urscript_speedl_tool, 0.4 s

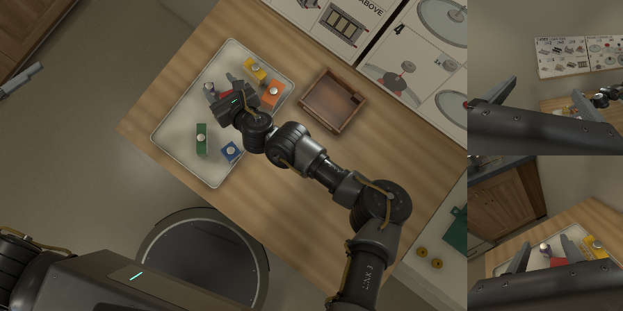R -39 1143 324, -44 57 69, 84 0 54, 59. L -368 739 290, 78 7 62, 58 26 -77, 110. Camera 2123, 0 99 13, 100 0 0

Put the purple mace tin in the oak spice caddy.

speedl(in_tool([-0.065, -0.028, 0.093, 0.00, 0.00, 0.00]), a=5) # right
rq_move(129) # right
speedl(in_tool([0.000, 0.000, 0.000, 0.00, 0.00, 0.00]), a=5) # left
rq_move(0) # left
